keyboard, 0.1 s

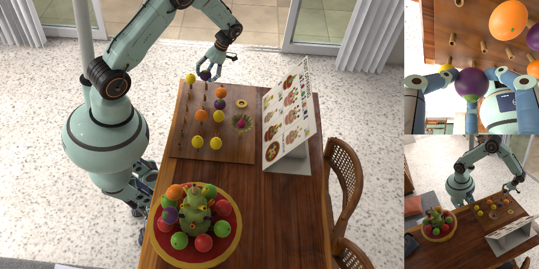R 24 1091 1250, -39 92 -11, -28 -23 -93, 44, tips 0 -30 146, 26 15 146, -25 15 146. Base. Camera 1997, 0 77 64, 100 -1 0

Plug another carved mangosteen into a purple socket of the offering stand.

> a3 r9 s26 k2 x15
